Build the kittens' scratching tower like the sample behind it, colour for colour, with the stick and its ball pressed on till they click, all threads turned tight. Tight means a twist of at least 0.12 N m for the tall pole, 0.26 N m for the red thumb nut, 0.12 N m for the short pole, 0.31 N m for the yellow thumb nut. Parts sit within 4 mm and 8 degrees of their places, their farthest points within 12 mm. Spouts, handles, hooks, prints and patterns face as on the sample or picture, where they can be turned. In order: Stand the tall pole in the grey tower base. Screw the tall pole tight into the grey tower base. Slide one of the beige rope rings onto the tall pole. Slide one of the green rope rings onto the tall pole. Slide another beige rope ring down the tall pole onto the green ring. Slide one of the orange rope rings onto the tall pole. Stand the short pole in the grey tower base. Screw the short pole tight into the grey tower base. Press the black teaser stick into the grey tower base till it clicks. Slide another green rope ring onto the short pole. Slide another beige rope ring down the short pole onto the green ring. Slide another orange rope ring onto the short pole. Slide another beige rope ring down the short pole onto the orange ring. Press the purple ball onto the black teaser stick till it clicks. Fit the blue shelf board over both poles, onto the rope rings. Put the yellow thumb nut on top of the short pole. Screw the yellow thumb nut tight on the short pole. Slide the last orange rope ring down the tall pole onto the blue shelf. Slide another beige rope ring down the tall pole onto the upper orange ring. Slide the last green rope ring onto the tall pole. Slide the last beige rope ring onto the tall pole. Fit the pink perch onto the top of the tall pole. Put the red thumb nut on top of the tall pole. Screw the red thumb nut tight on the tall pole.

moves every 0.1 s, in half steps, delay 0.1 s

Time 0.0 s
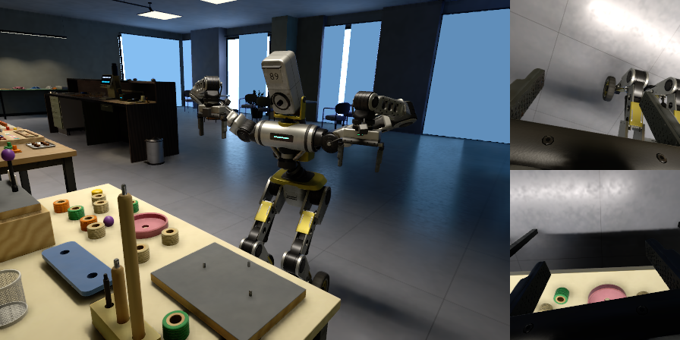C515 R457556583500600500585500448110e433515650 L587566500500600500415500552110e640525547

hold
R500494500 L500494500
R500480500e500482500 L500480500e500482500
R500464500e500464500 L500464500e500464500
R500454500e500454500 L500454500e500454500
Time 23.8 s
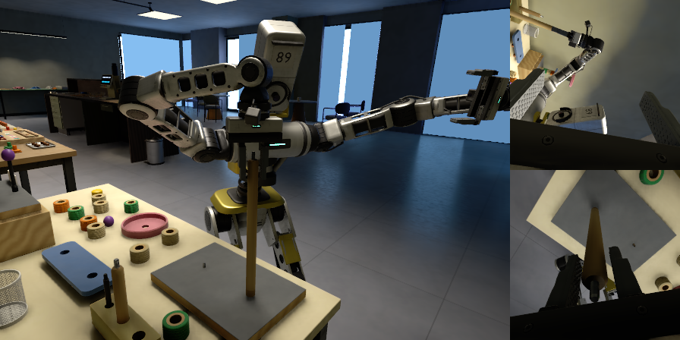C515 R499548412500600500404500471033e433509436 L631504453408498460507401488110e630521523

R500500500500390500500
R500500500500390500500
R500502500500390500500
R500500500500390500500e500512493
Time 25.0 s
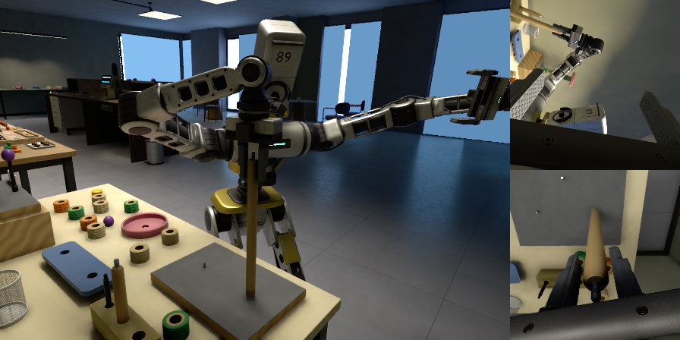C515 R499548412500600500592500460033e433516432 L631504453408498460507401488110e630521523

R500500500500390500500e501504498
R500500500500390500500e501494503
R500500500500390500500
R502500501500398500500
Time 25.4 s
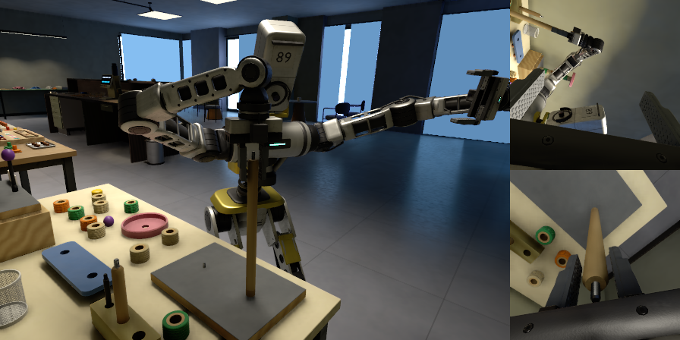C515 R499548412500600500592500539033e433516432 L631504453408498460507401488110e630521523

R500500500500436500500e499506497
hold
R500500500500496500500
R501500498500500500484
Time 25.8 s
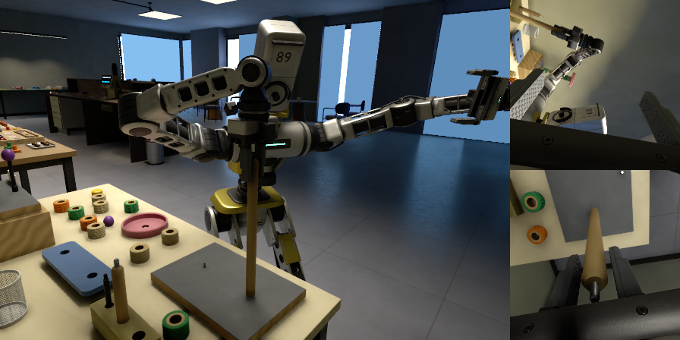C515 R499548412500600500562500578033e434517431 L631504453408498460507401488110e630521523

hold
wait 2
R499500502
R499500502500500500493
R500502500500508500504
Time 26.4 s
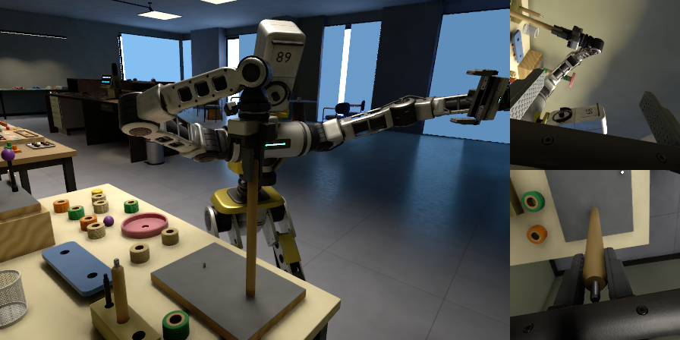C515 R499548412500600500562500578022e434517431 L631504453408498460507401488110e630521523

R500502500500546500500
R500502500500588500500
R500502500500606500500e496484510
R500502500500610500500
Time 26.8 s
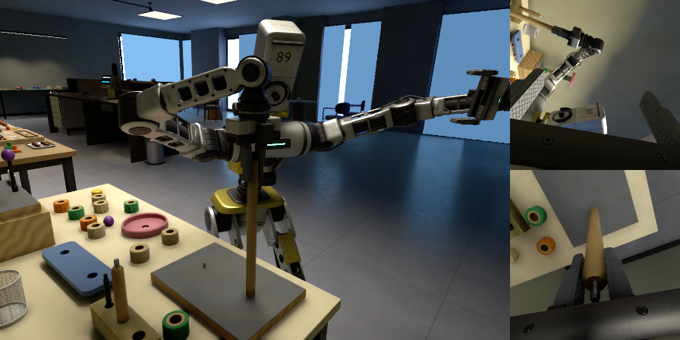C515 R499548412500600500585500553022e433516432 L631504453408498460507401488110e630521523

R500502500500612500500
R500502500500612500500e498484511
R500502500500612500500
R500502500500612500500
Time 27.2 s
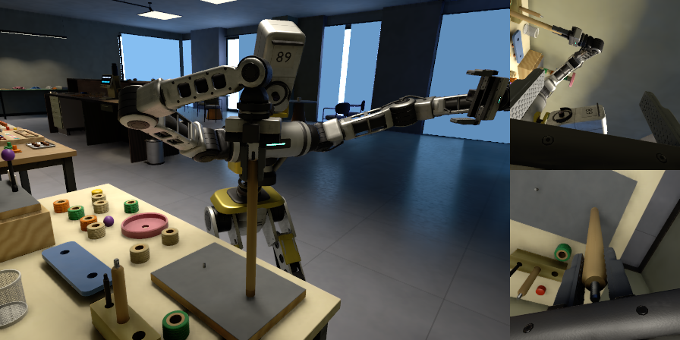C515 R499548412500600500597500474022e433513434 L631504453408498460507401488110e630521523

R500502500500612500500e500482512
R500502500500610500500
R500502500500610500500
R500502500501612498500e499480513
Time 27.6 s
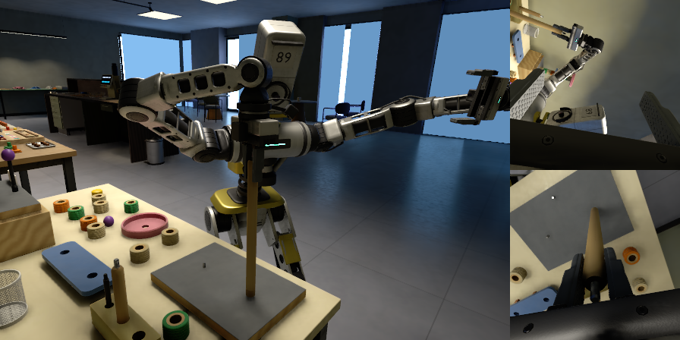C515 R499548412500600500547500412022e433509436 L631504453408498460507401488110e630521523

R500502500501612498500
R500500500500612500500
R500500500500612500500e503480514
R500500500500612500500
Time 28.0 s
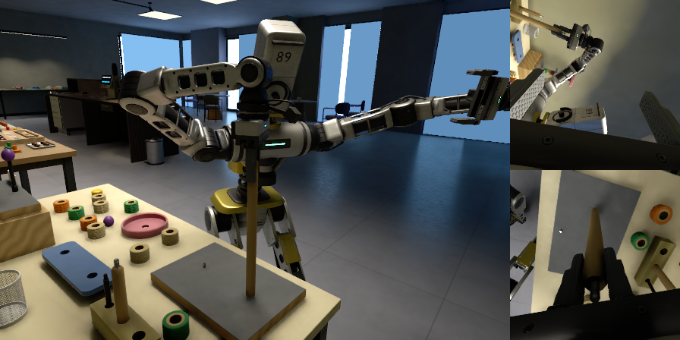C515 R499548412500600500466500406022e433505439 L631504453408498460507401488110e630521523

R500500500500612500500
R500500500500612500500e505478518
R500500500500610500500e502488511
R500500500500610500500
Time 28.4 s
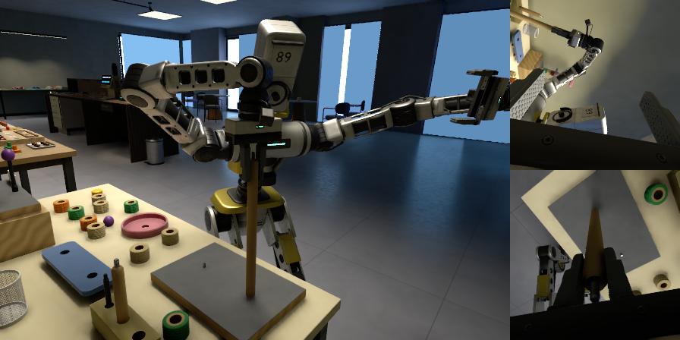C515 R499548412500600500404500471022e434500443 L631504453408498460507401488110e630521523

R500500500501612498500e498500499
R499500502500612500500
R500500500501612498500e499502497
R500500500501612498500
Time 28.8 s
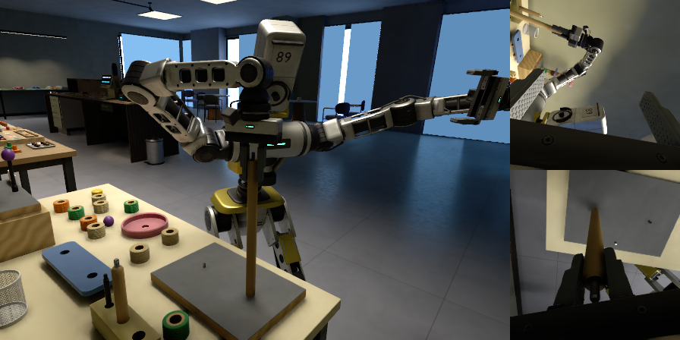C515 R499548412500600500409500541022e434499443 L631504453408498460507401488110e630521523

R500500500501612498500e498504499
R502500501500612500500
R500500500500612500500
R500500500500604500500
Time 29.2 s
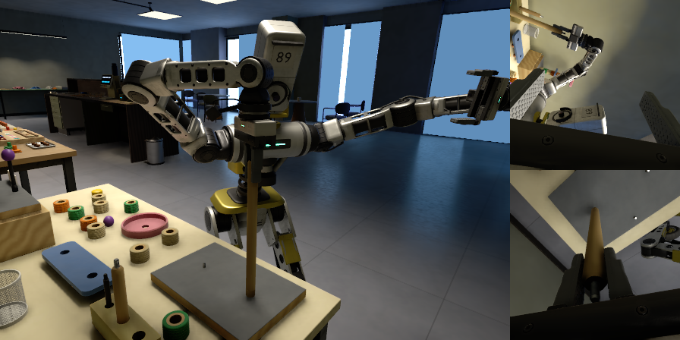C515 R499548412500600500469500595022e434499443 L631504453408498460507401488110e630521523

R500500500500564500500
R500500500500524500500
hold
hold
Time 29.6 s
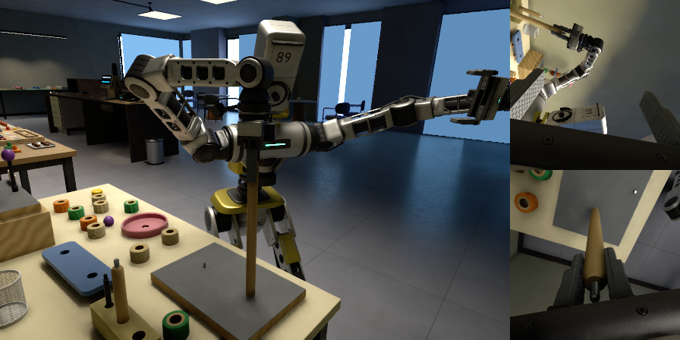C515 R499548412500600500518500598022e435497445 L631504453408498460507401488110e630521523

R500500500500454500511
R500500500500408500500
R500500500500390500500
R500500500500388500500e494520484
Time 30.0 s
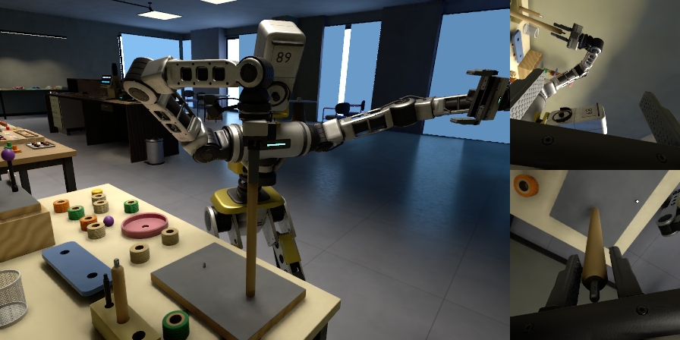C515 R499548412500600500486500599033e434499444 L631504453408498460507401488110e630521523

R500500500500388500500
R500500500500388500500
R500500500500388500500
R500500500500388500500e496518488
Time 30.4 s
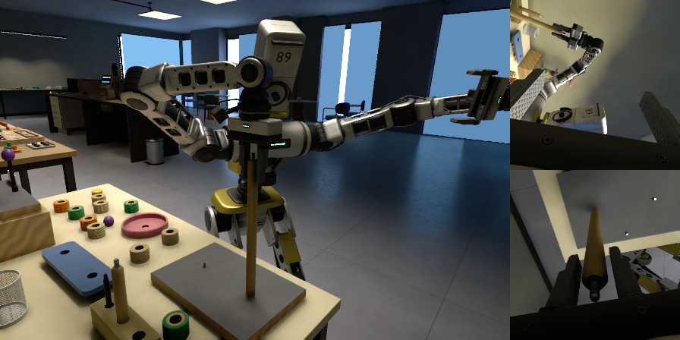C515 R499548412500600500417500556033e433504440 L631504453408498460507401488110e630521523

R500500500500390500500
R500500500500390500500
R500502500500388500500e499516490
R500500500500388500500
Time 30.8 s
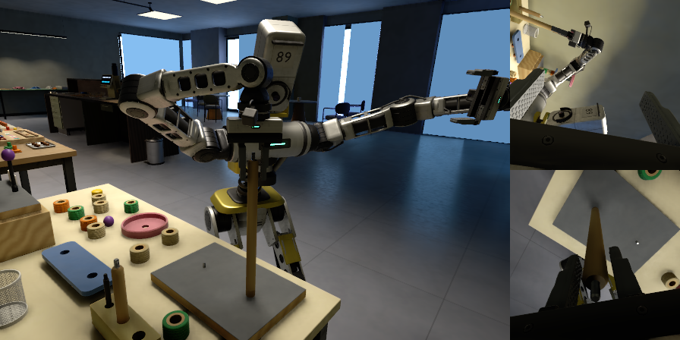C515 R499548412500600500403500478033e433508437 L631504453408498460507401488110e630521523

R500500500500388500500
R500500500500390500500
R500500500500390500500e500514493
R500500500500388500500
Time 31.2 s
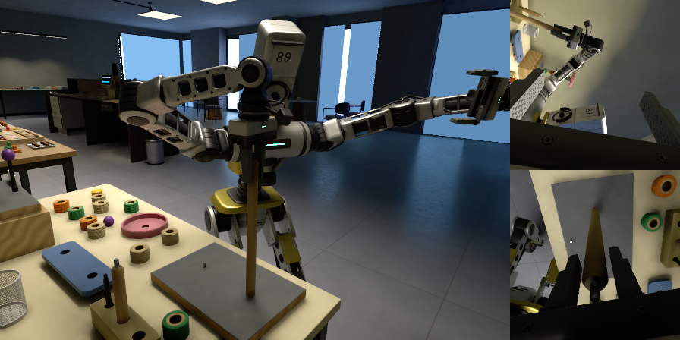C515 R499548412500600500451500413033e433512434 L631504453408498460507401488110e630521523

R500500500500388500500
R500500500500388500500e501514491
R500500500500388500500
R499500502500388500500
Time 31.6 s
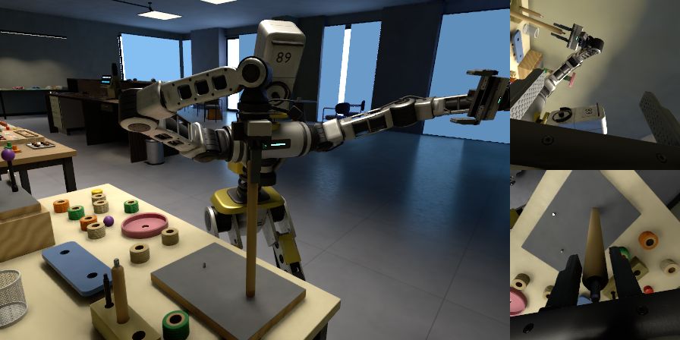C515 R499548412500600500531500405033e433515433 L631504453408498460507401488110e630521523

R500502500500390500500e500500500
R500500500500390500500
R500498500500388500500e500498500
R500502500500388500500e498494503
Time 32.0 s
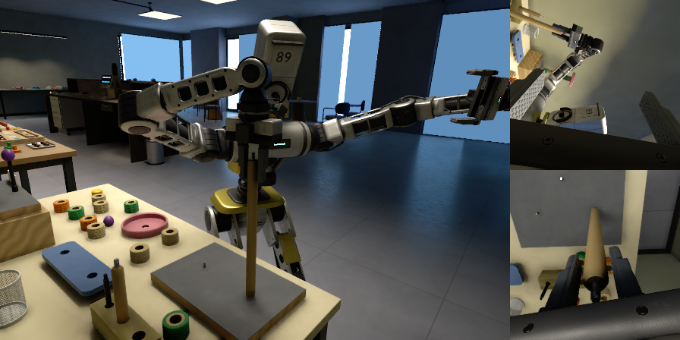C515 R499548412500600500591500458033e433516432 L631504453408498460507401488110e630521523

R500500500500388500500
R500500500500388500500e502508497
R501500498500388500500
R500500500500396500500
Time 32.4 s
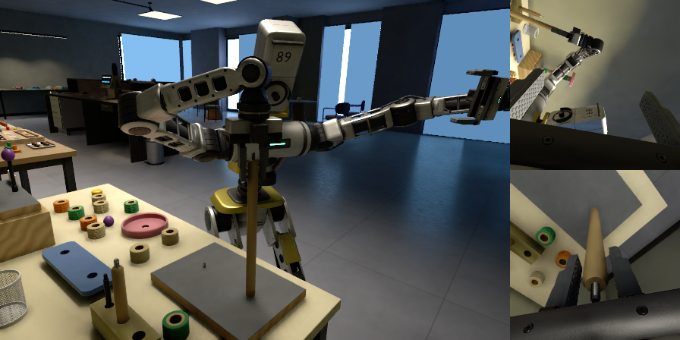C515 R499548412500600500592500539033e433517432 L631504453408498460507401488110e630521523

R500500500500434500500
hold
hold
R500500500500500500484
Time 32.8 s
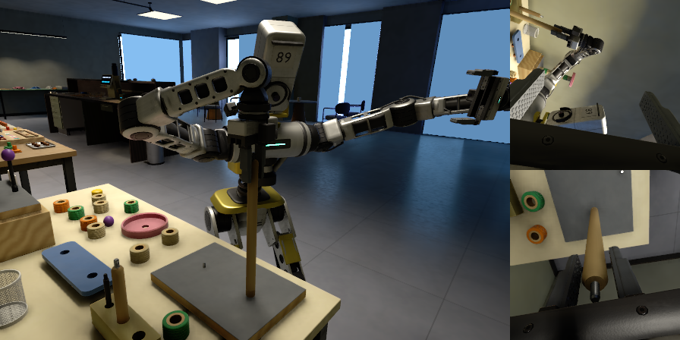C515 R499548412500600500562500578033e434519430 L631504453408498460507401488110e630521523

hold
hold
hold
R500500500500502500493
R500502500500502500504
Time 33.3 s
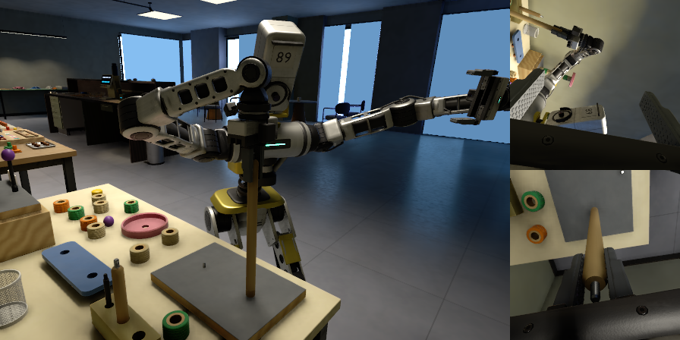C515 R499548412500600500562500578022e434519430 L631504453408498460507401488110e630521523

R500502500500508500500
R500502500500546500500
R500502500500586500500e497484508
R500502500500606500500
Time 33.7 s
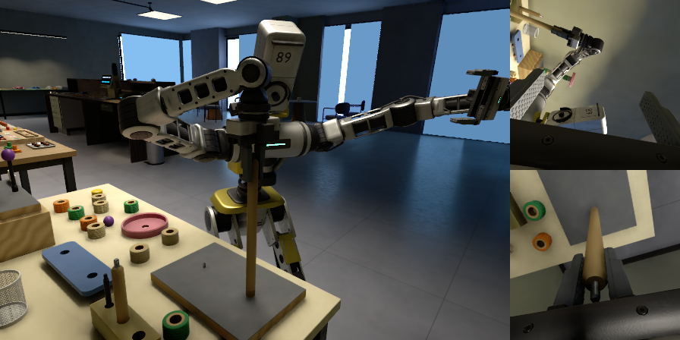C515 R499548412500600500579500561022e434519431 L631504453408498460507401488110e630521523

R500502500500610500500
R500502500500612500500e499484509
R500502500500612500500
R500502500500612500500
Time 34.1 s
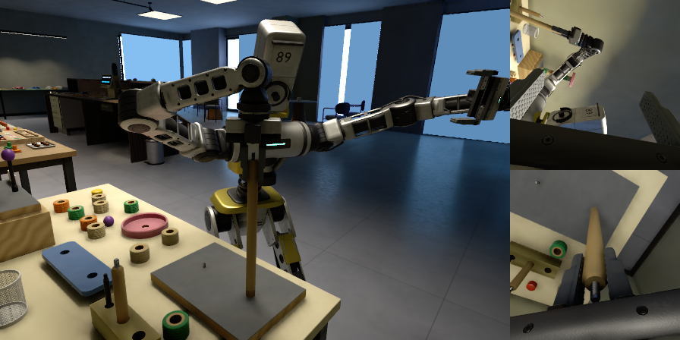C515 R499548412500600500597500474022e433514433 L631504453408498460507401488110e630521523

R500502500502612501500e499484509
R500502500500612500500
R500502500500612500500
R500502500501612498500e500482512
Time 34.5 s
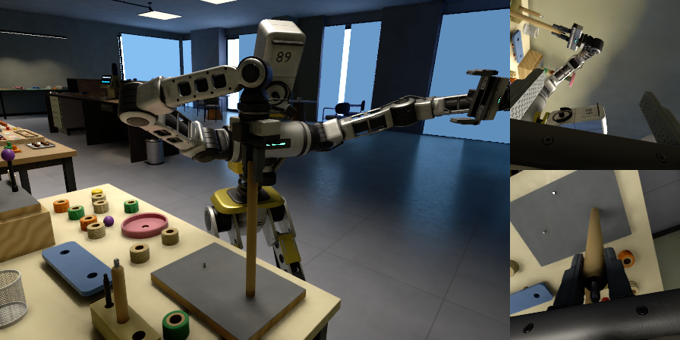C515 R499548412500600500555500417022e433512434 L631504453408498460507401488110e630521523

R500502500501612498500
R500502500500610500500
R500502500500610500500e500482512
R500502500500612500500
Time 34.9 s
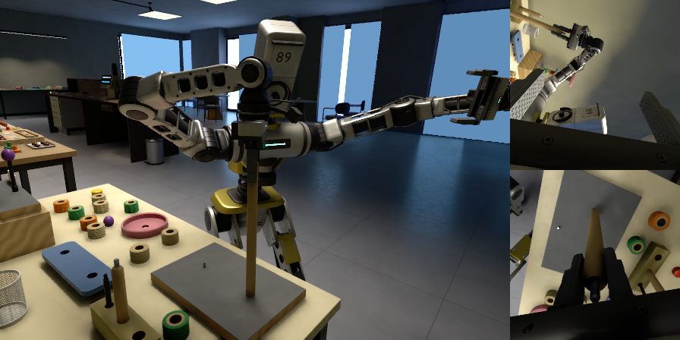C515 R499548412500600500476500403022e433508437 L631504453408498460507401488110e630521523

R500502500500612500500
R500502500500612500500e502480515
R500502500500612500500
R500502500500612500500
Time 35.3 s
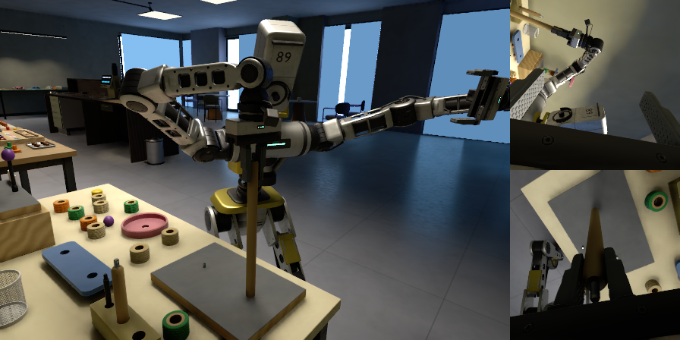C515 R499548412500600500412500452022e433504440 L631504453408498460507401488110e630521523

R500502500500612500500e504476517
R500502500500610500500e501488510
R500500500500610500500
R500500500501612498500e500500500
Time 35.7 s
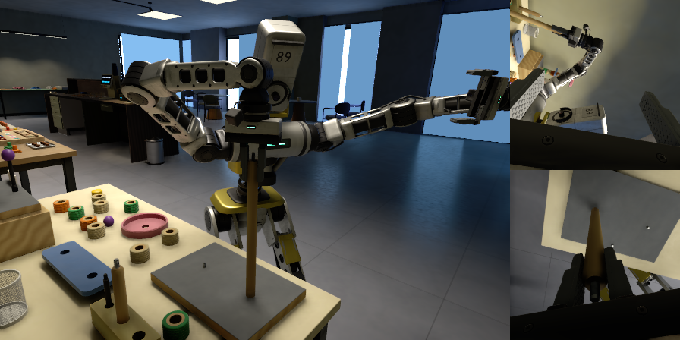C515 R499548412500600500405500532022e434500442 L631504453408498460507401488110e630521523

R499500502500612500500e498502499
R500500500500612500500e499504497
R500500500501612498500
R500500500501612498500
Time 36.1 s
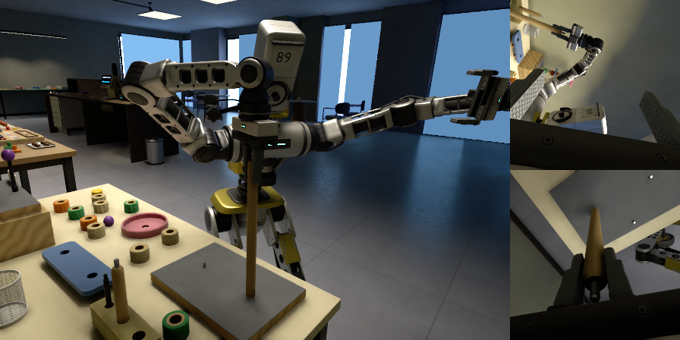C515 R499549412500600500460500591022e434500442 L631504453408498460507401488110e630521523

R502500501500604500500
R500500500500566500500
hold
hold
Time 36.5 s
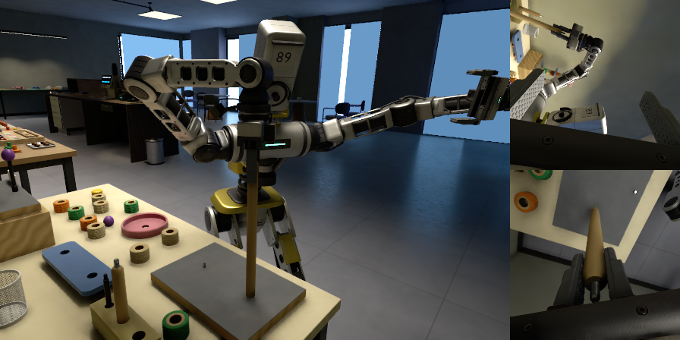C515 R499549412500600500519500598022e435497445 L631504453408498460507401488110e630521523

R500500500500500500500
hold
R500500500500492500511
R500500500500454500500
R500500500500412500500
